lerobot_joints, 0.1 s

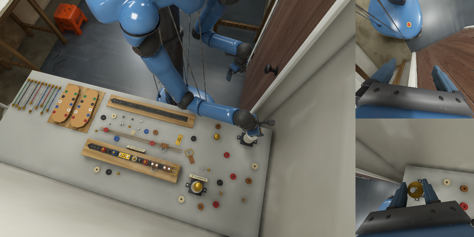R joints -19 24 100 20 -94 150, 589 45 993, 32 48 -82, 83 -56 0, 40. L joints 8 -30 142 0 -112 -8, 236 238 876, 0 0 -100, 0 100 0, 94. Torso joints 682. Base. Camera 607 -420 1953, -30 18 -94, 59 80 -4
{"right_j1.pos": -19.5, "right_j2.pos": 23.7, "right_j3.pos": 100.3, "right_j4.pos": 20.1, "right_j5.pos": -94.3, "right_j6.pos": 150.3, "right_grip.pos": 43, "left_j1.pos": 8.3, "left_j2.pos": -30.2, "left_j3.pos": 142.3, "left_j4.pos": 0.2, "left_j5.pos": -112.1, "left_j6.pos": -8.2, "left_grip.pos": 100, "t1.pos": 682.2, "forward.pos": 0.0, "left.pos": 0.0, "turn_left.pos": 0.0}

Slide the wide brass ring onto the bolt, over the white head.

{"right_j1.pos": -19.5, "right_j2.pos": 20.7, "right_j3.pos": 96.7, "right_j4.pos": 20.0, "right_j5.pos": -88.0, "right_j6.pos": 148.1, "right_grip.pos": 34, "left_j1.pos": 8.2, "left_j2.pos": -30.2, "left_j3.pos": 142.3, "left_j4.pos": 0.1, "left_j5.pos": -112.1, "left_j6.pos": -8.2, "left_grip.pos": 100, "t1.pos": 682.3, "forward.pos": 0.0, "left.pos": 0.0, "turn_left.pos": 0.0}
